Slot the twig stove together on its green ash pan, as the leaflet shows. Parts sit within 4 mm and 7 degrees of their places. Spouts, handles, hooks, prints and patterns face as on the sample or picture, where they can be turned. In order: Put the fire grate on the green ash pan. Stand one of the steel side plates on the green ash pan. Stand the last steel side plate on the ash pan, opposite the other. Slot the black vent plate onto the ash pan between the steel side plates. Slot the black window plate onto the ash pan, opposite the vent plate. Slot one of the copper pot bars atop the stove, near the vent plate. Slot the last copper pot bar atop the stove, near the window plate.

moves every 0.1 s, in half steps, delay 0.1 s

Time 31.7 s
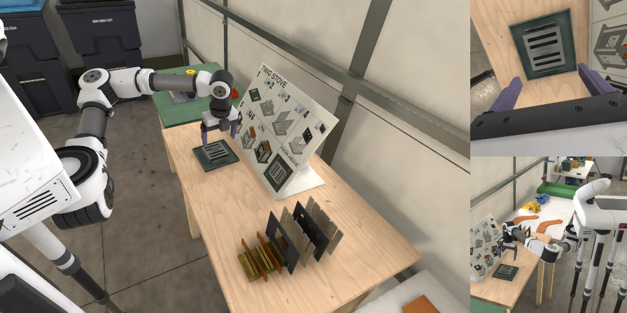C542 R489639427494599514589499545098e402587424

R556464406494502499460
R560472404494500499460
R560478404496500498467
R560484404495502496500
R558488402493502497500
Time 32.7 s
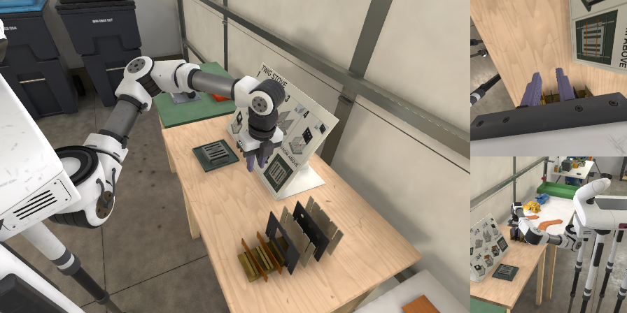C542 R518627378497600507590500543026e440576418

R560500401495502496500
R560502401496502498500
R560504404495502496500e590524458
R557506408495502496500e589540459
R552512414e579536459
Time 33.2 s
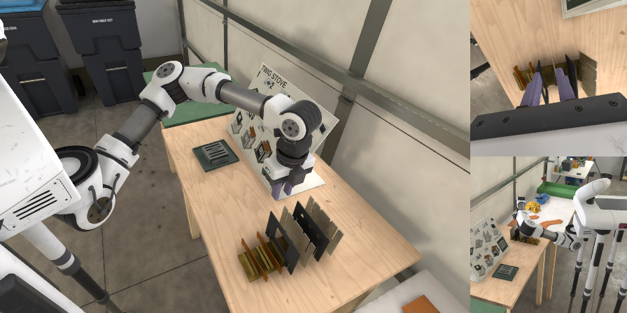C542 R533627353499600503591499542026e462577408

R538516436497500500500e555516464
R524516458
R510512483
R504504495499500498500
hold
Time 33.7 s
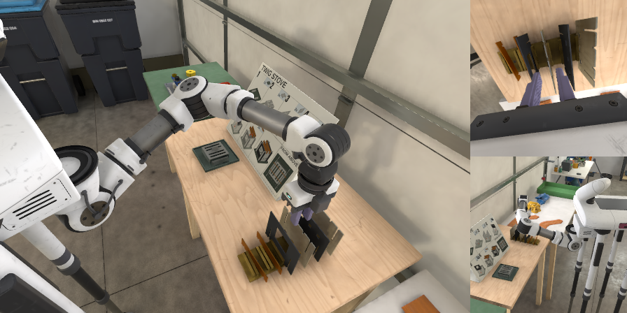C542 R541631339500600501591500541026e475582400

hold
hold
hold
R501500502
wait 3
R497520500500502500500
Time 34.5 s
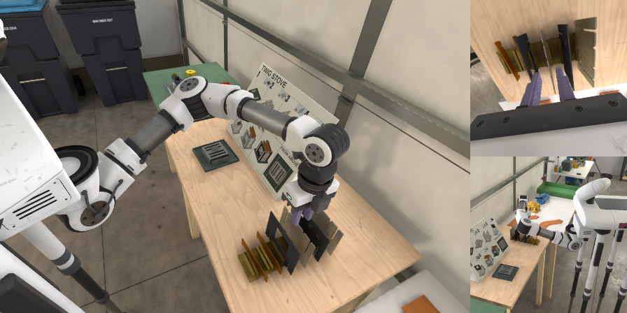C542 R542631339501600500591499541026e475582400

R494540499
R496554501
R497552500
R500538500
R500520500
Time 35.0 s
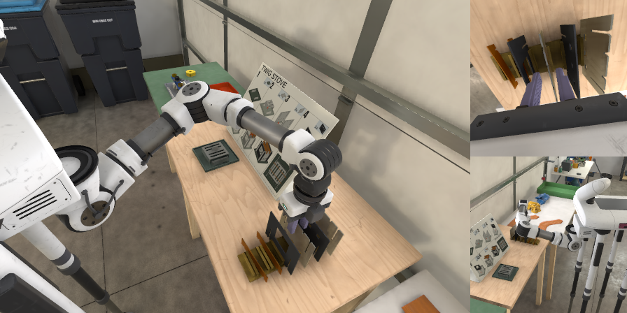C542 R541641339501600500591499541026e475586402

R500508500
hold
hold
R500498500500500500474
hold
R500500500
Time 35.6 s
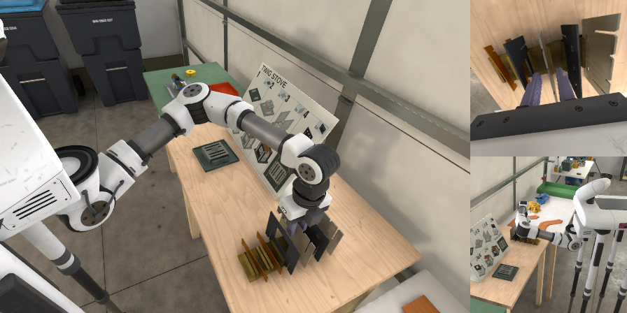C542 R541642339501600500591499541026e475587402

hold
hold
hold
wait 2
R500488500500500500505
R500472503
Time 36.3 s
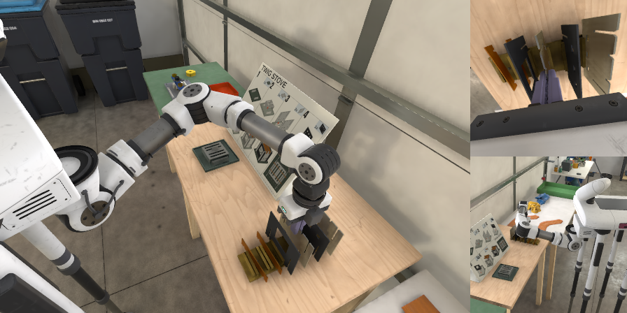C542 R541642339500600500591499541002e475587402

R494450516502502499500
R487442536502506499500
R477450565502518499500
R467468589501530502500
R461480601501538502500
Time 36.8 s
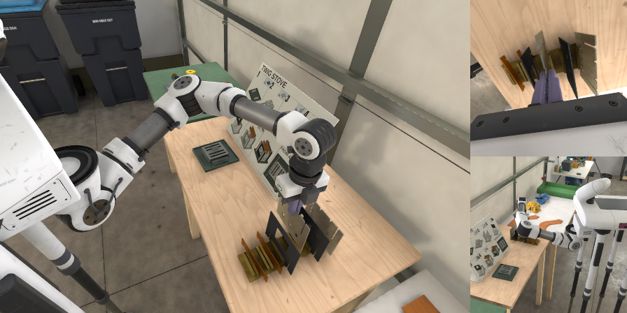C542 R538631348501600501594498533002e470583405

R458484603501538502500
R456488600503538500500
R453492599503538500500
R450494596503540500500
R448494596503540500500
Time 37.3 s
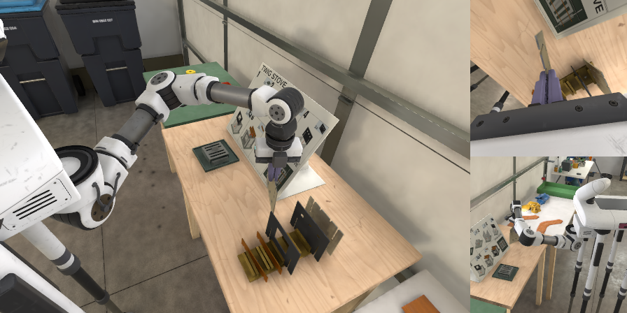C542 R527629374501600503600499500002e452586417

R444494594503540500500e410492525
R440496592501538502500e405490521
R436494589501538502500
R433496586502540499500e406500512
R433498586502540499500e403492505
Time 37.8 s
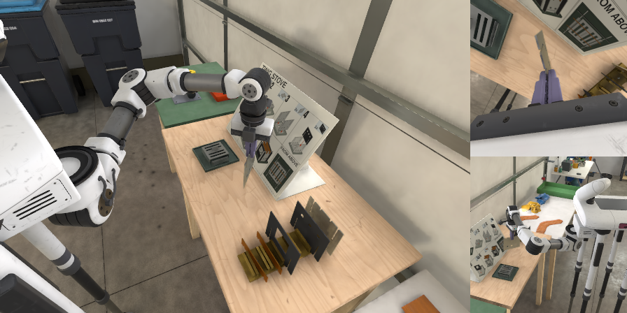C542 R512628397502600504594500466002e430587424

R432496584502538499500e409502503
R432496584503538500500e419520503
R433498586503540500500e419508496
R435500588502540499500e419496489
R436500589502540499500e426502489
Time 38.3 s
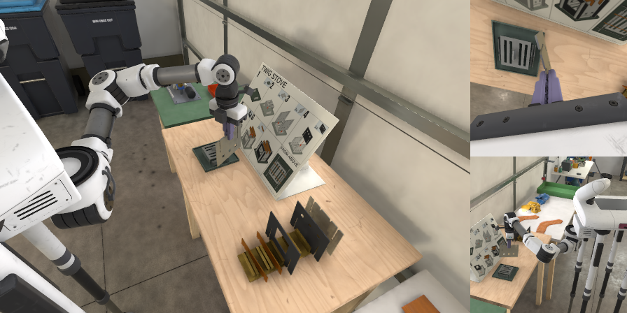C542 R495627419503600504577500436002e407589425

R437504588502538499500
R440510589503538500500
R447518584502538499500
R454526577502534499500
R469532554500522500500
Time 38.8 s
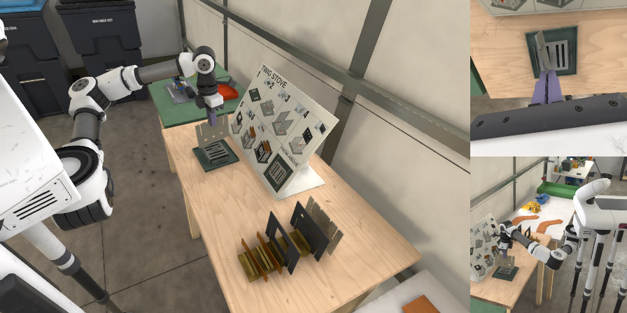C542 R481630441506600504552500415002e391594424

R484530529501510502500
R494518509
R498506501502502499500
hold
hold
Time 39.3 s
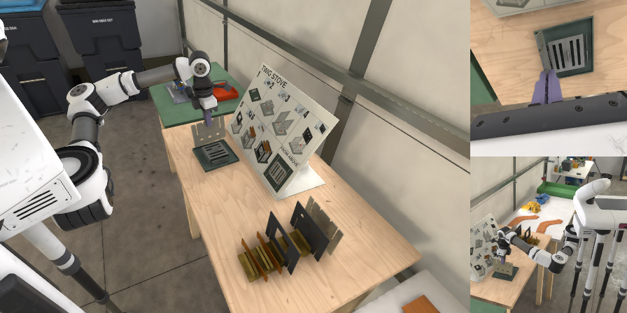C542 R477635447506600504546501411002e388599423

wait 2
R502506499498498501500
R502516499
R502522499
R500520500
R498516501
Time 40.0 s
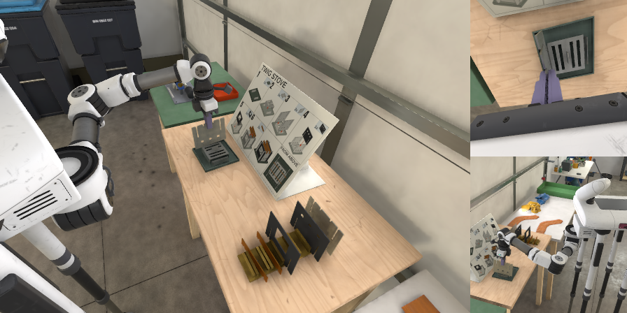C542 R478638447506600503546500411002e388600424

R498514501
R496510498500500500500
R495504496
R497504500497500502500
R502506503493500505500
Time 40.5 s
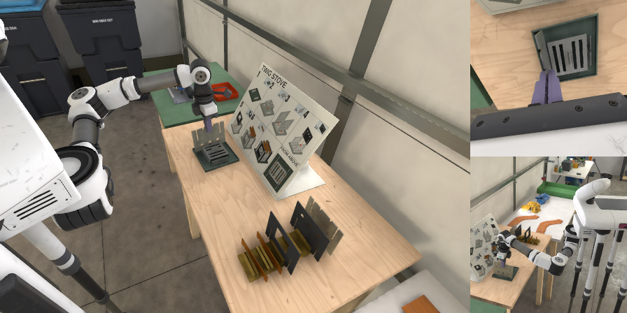C542 R477642447505600504546501411002e387602424

R505508507490500507500
R505508507491500504524
R503504505494500502500
hold
hold
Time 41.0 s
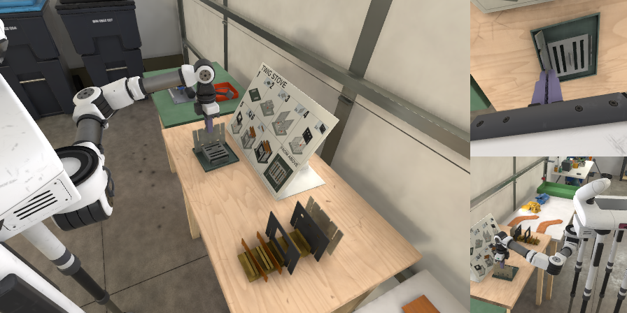C542 R478643448502600497546497411002e391602425

hold
hold
hold
hold
R498484501
R500466500
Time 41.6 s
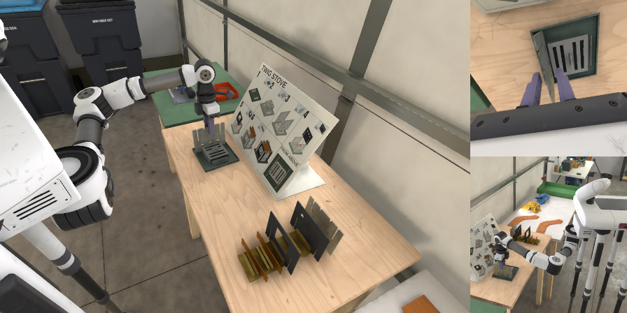C542 R478643448502600497546497411026e391602425

R504438495
R511420485500496500500e517448496
R534428459500484500500e523426491
R556450434500472500500e536428492
R570472416500466500500e547448497
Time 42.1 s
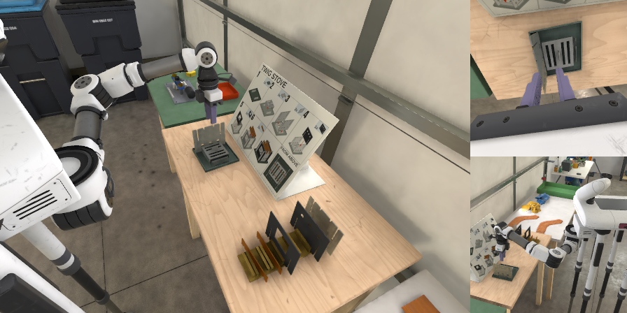C542 R482628443502600497552497415026e394592424

R574482414500462500500e553462499
R574488414500460500500e562472501
R573490412500460500500e568482503
R574494411500460500500
R574494411500462500500
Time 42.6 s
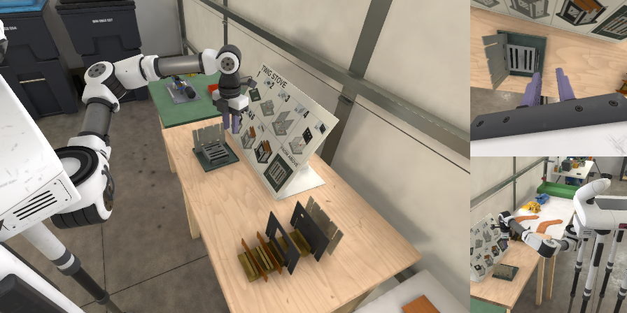C542 R500624421503600499577497437026e408582423

R573496412501460502500
R574498414500460500500e582482488
R575498413500460500500e586488486
R575500413498460501500e591502487
R574500411500460500500e596508484
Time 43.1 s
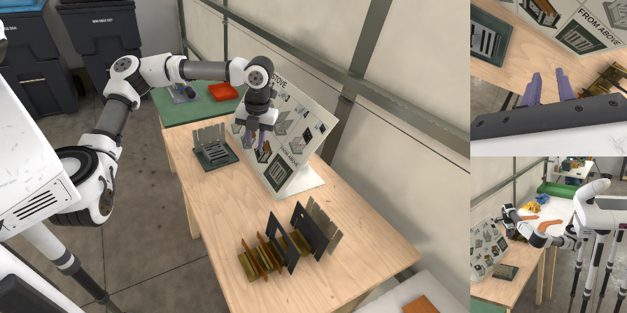C542 R519623398502600500594498466026e428577421

R573502412500460500500e593504476
R573502412500460500500e592496467
R574500414500460500500e597508464
R575502413500462500500e596512459
R575506413498462501500
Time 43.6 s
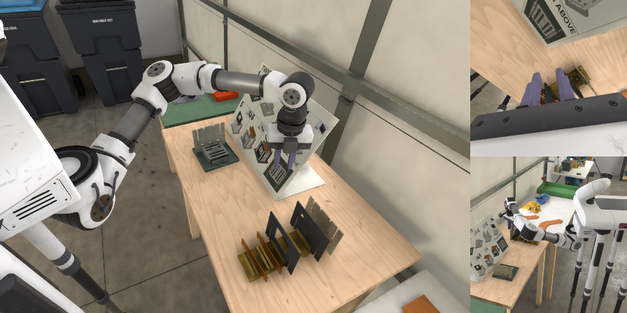C542 R537623376502600501600498501026e452577414

R573508412500460500500
R571512413500460500500
R569516417500462500500
R565522425500466500500
R547524445499478498500
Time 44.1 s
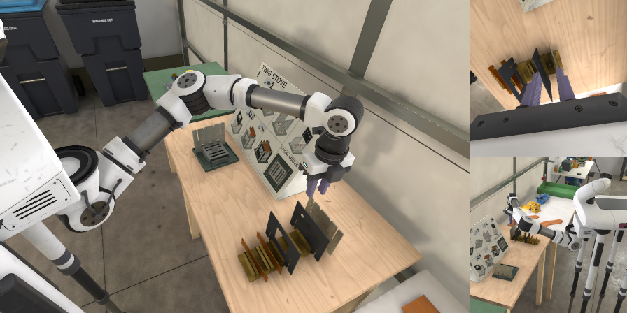C542 R555626354500600501594499534026e474578399

R527524466499488498500
R511516488
hold
hold
hold
R500520500
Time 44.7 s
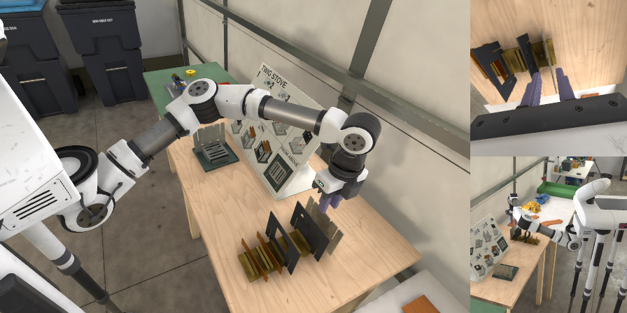C542 R560630348501600500591499541026e481580392

R500542500500502500500
R500556500
R500552500
R500536500
R500520500
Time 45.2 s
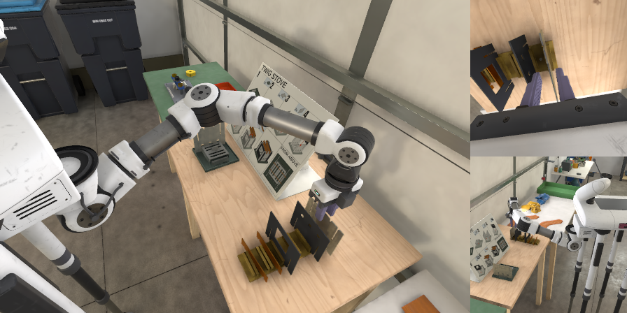C542 R560639348501600500592499540026e482584394

hold
R500504500
hold
R500500500500500500474
hold
hold
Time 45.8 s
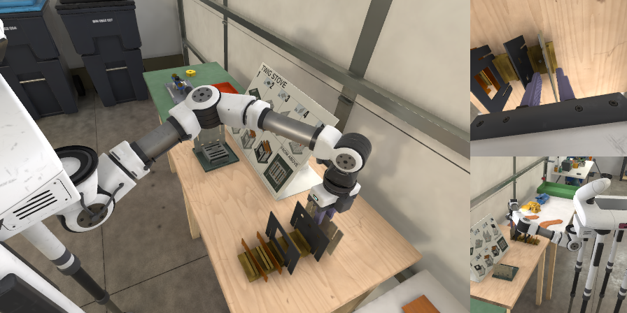C542 R560642348501600500592499540026e482585394

hold
hold
hold
hold
hold
R500488500500500500505
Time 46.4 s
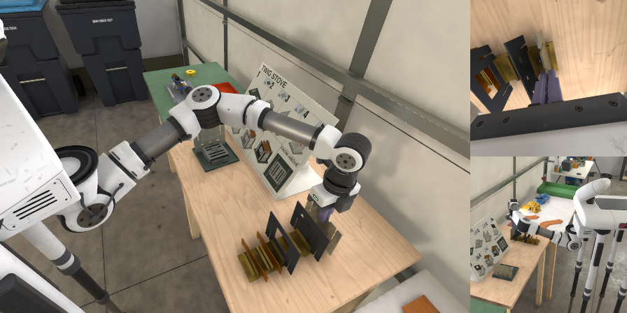C542 R560642348501600500591499540002e482585394

R500470500
R500440500502502499500
R500416503502506499500
R495400513500516500500
R488398528501528502500
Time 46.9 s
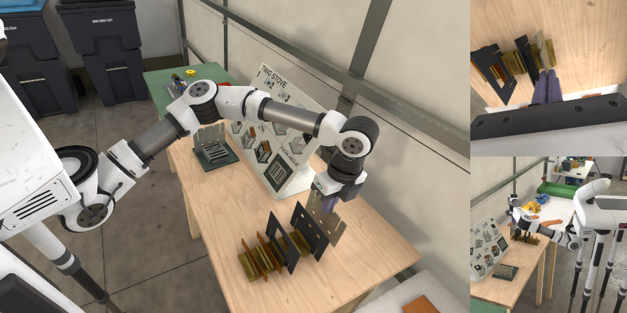C542 R560629348501600501593498538002e481581393

R472406544501536502500
R457422560503538500500
R439446573503538500500
R429468580503540500500
R423486581501540502500
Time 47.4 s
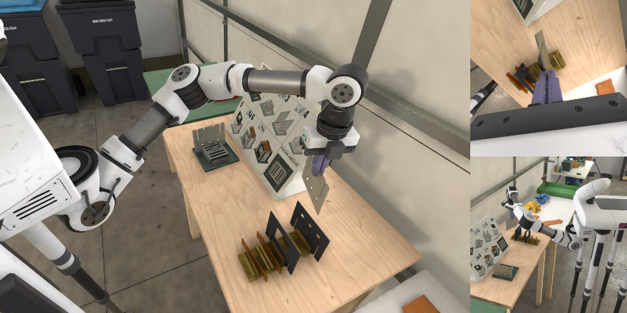C542 R550610362501600502600499507002e472573398

R422496580501538502500
R420502581501538502500
R419502579501538502500
R419504579501538502500
R421506578502540499500
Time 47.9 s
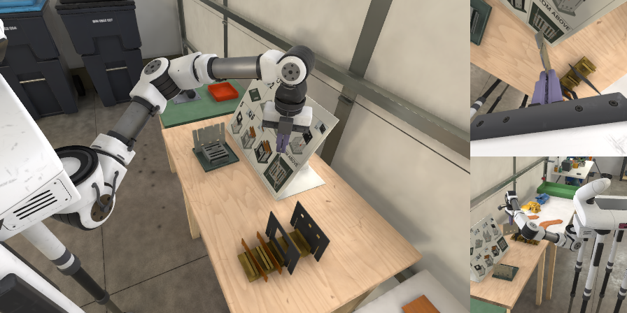C542 R530610382501600503596500473002e451575413

R421510578502540499500
R419510577503538500500
R419514577501538502500e403514522
R419518577501538502500e397504514
R421524575500540500500e399510510
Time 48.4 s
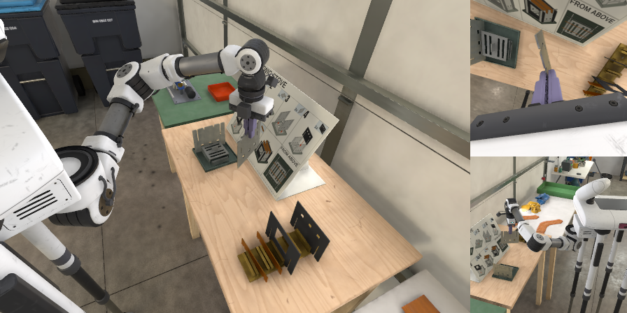C542 R510613402503600504582500443002e428582423

R424528573502540499500e399508503
R427540574502540499500e405520501
R432548570502538499500e415532501
R444562559500536500500e427528498
R459570546500532500500e443524496
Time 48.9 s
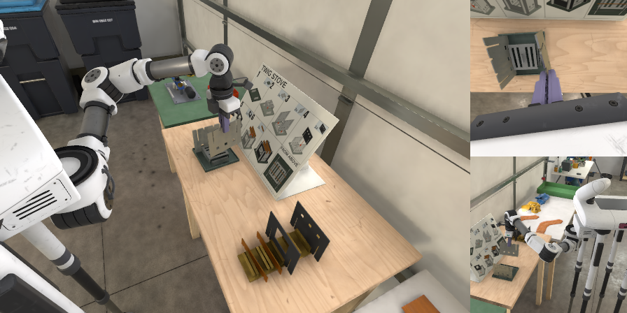C542 R492623420505600504558500419002e403587424

R478562528503522500500e467524499
R492544513502512499500e487522502
R500522503
hold
hold
